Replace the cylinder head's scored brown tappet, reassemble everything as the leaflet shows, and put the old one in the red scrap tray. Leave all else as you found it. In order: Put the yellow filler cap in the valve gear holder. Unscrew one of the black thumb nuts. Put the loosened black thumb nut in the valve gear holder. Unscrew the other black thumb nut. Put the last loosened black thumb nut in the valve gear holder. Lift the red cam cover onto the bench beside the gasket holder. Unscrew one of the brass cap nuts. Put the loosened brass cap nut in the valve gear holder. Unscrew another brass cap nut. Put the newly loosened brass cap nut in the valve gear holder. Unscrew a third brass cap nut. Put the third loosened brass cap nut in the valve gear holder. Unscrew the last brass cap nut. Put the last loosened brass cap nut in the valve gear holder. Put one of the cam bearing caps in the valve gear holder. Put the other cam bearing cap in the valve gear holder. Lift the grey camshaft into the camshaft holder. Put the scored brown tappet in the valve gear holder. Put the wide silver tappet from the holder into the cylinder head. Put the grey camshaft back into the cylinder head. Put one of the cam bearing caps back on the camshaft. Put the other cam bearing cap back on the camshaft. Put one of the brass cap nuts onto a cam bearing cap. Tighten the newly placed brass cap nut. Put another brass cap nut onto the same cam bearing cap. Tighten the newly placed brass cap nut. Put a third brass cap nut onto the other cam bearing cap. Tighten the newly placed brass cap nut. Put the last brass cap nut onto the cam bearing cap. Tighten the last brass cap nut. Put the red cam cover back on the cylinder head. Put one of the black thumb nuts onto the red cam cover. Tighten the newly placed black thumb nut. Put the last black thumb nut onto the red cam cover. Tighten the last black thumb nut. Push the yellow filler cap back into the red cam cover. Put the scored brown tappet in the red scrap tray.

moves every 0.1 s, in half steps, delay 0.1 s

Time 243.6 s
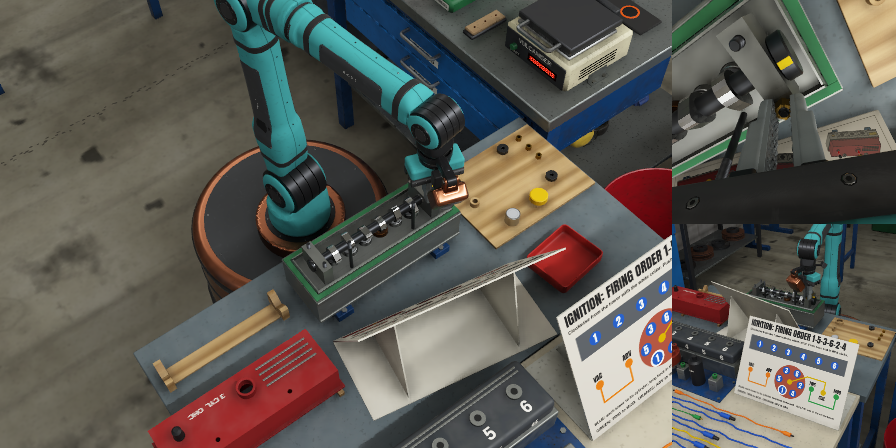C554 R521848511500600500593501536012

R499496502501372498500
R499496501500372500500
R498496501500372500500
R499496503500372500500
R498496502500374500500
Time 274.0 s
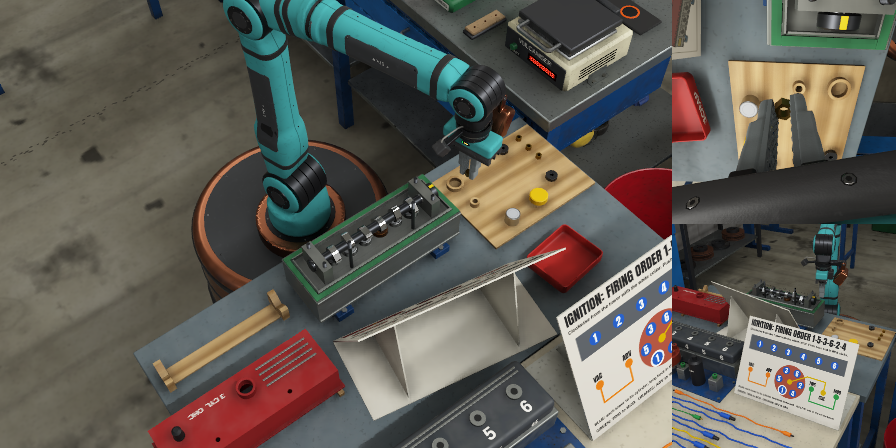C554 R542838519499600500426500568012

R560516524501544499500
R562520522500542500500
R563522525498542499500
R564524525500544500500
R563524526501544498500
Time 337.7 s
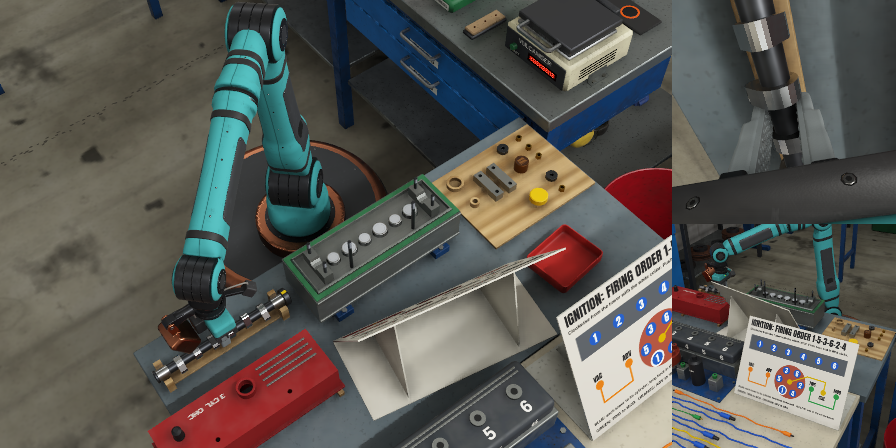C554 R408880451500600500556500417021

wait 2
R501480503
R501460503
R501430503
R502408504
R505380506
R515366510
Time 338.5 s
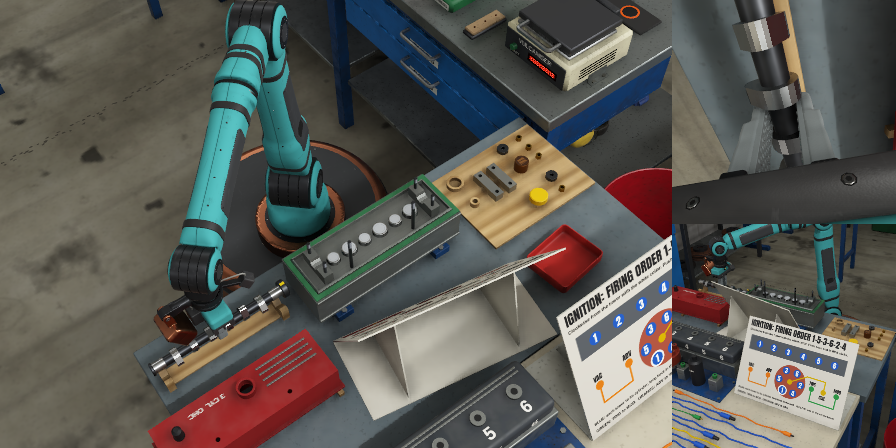C554 R408869451500600500556500417021

R530360520
R544368528
R560378536
R572388544
R583400552
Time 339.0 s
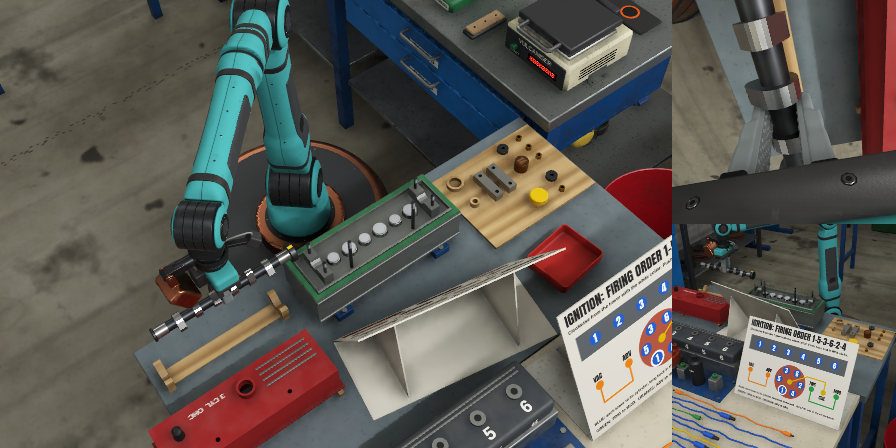C554 R417841456500600500556500417021

R590410556
R599420560
R603430562
R608440566
R609452567
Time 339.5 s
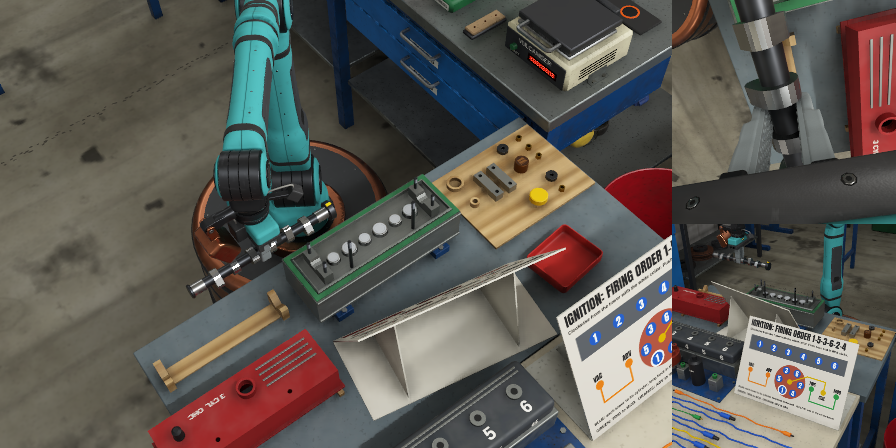C554 R438825469500600500556500417021

R613462569
R616472568
R616484571
R614498570
R613516569
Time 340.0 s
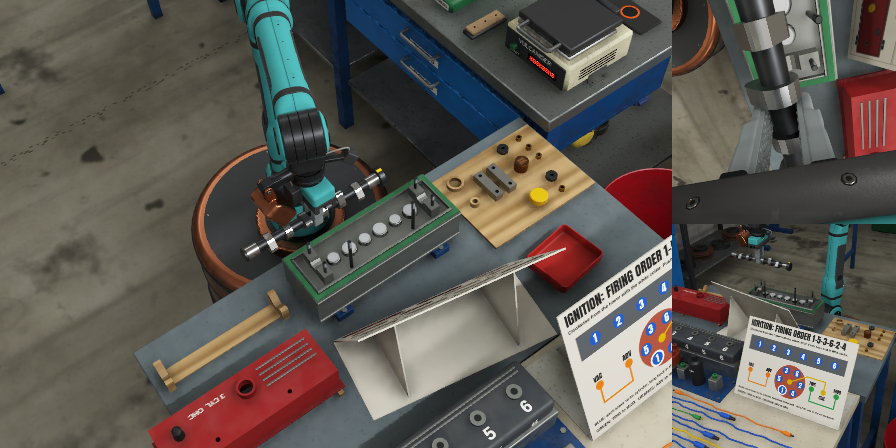C554 R464820483499600500556500417021

R608532565501500498500
R597554560
R582574550
R558596536
R535604523
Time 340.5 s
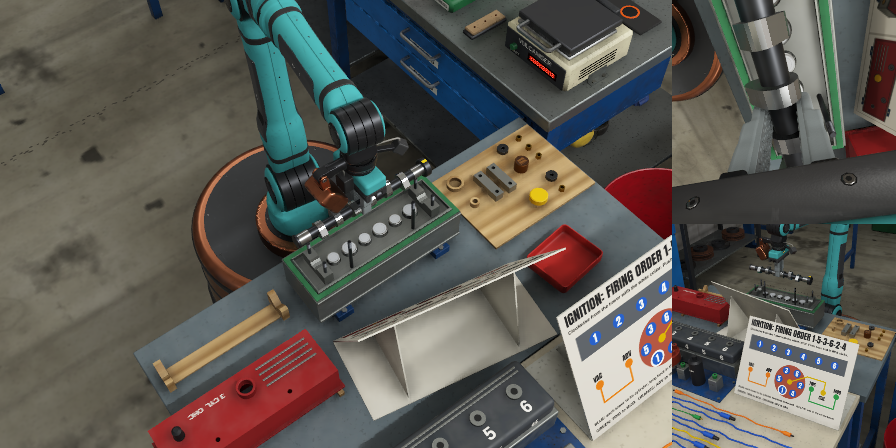C554 R487836497499600500556500417021

R516590513
R506566506
R501532503
R499508502
R499494502
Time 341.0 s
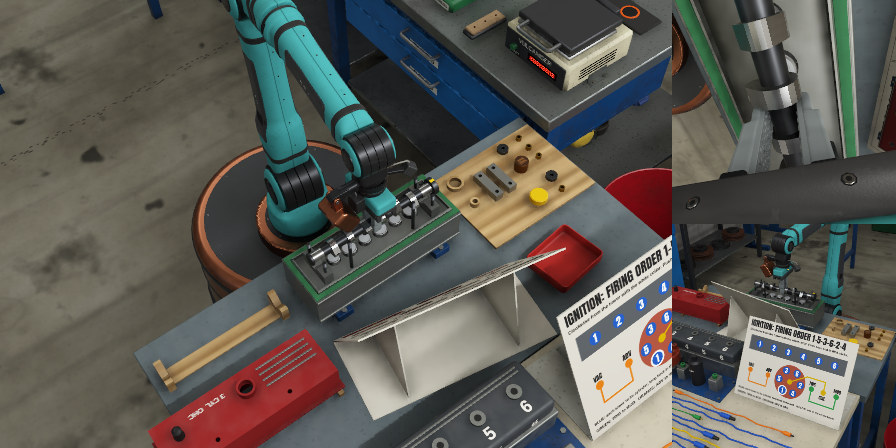C554 R489851498500600500556500417021

hold
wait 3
R498496503
R498500503
R499502502
R499502502
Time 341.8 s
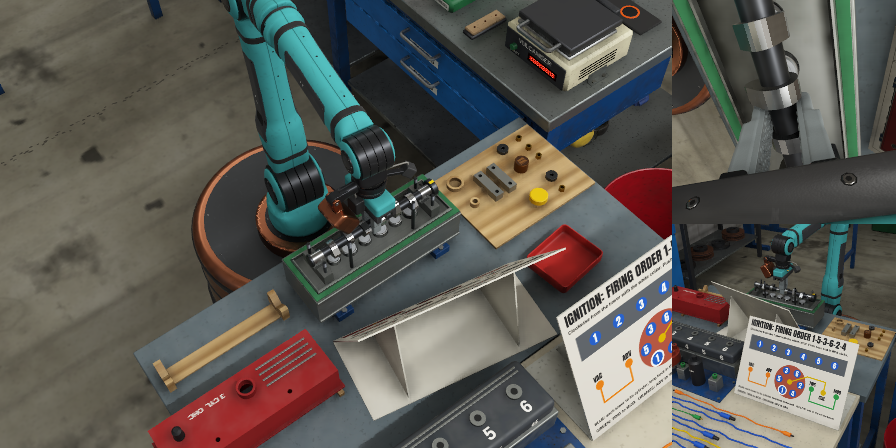C554 R489852498500600500556500417021

R499502502
R499502502
R501502503
R501502503
R501504503
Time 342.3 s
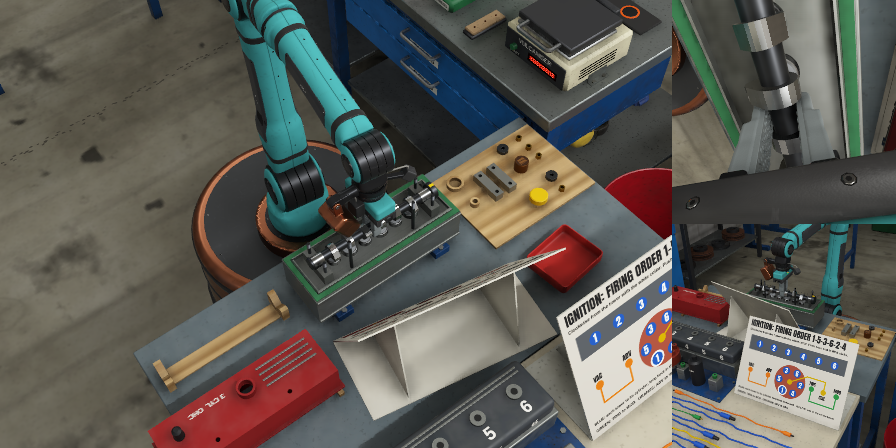C554 R489855498500600500556500417021

R499502502
R499498502
hold
hold
R499490502500500500500
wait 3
R499498502500500500515
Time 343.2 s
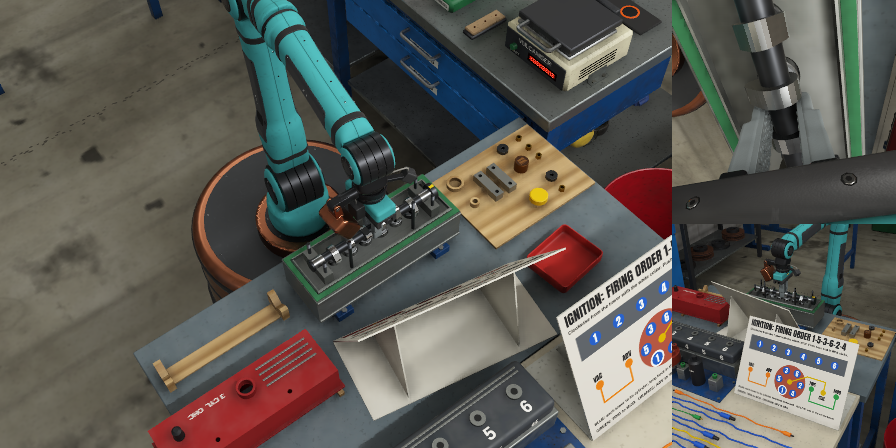C554 R489856498500600500556500417021

R499498502500500500512
hold
hold
hold
hold
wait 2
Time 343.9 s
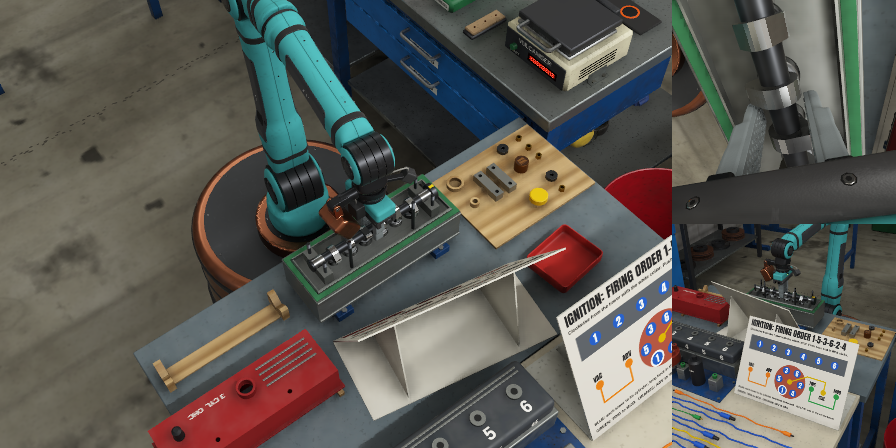C554 R489856498500600500556500417033

hold
R499500502
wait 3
R499480502
R498460503
R498434503
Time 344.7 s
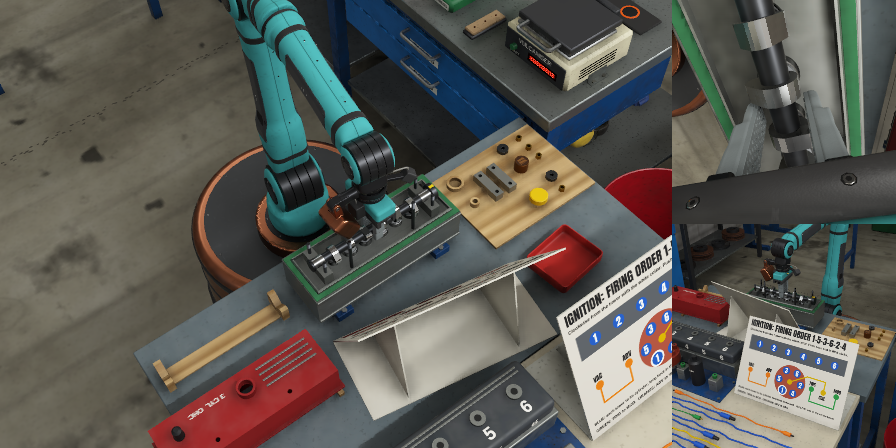C554 R489854498500600500556500417033

R504416505
R519404515
R540404527
R565424546
R588448559
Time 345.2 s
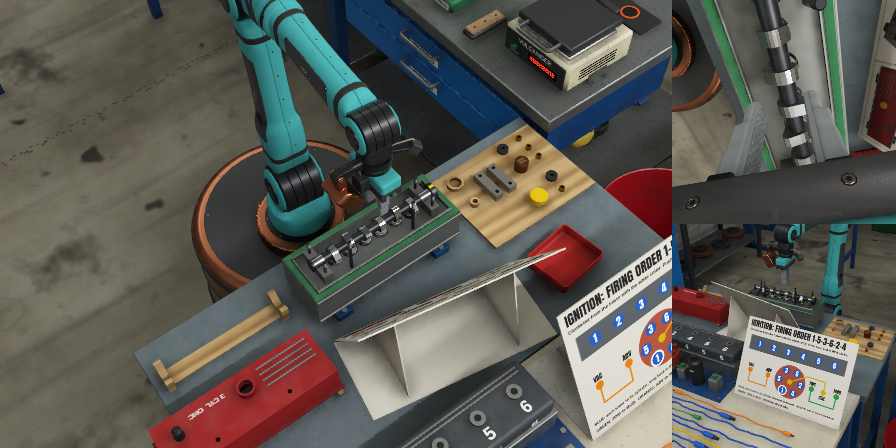C554 R495834502500600500556500417033

R601478568
R606500572500500500540
R607518574501500498540
R607530574501500498540
R605540573499500497530
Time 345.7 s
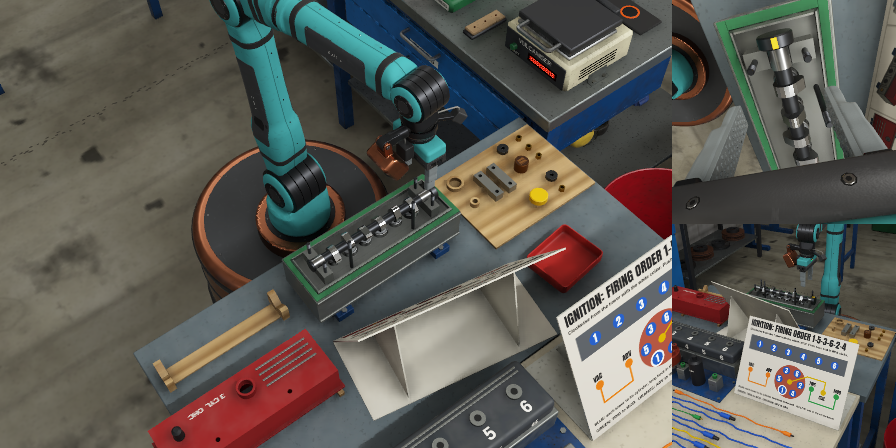C554 R516834516499600500556500417073

R604546570
R600552570
R600558567
R598564566
R595568564
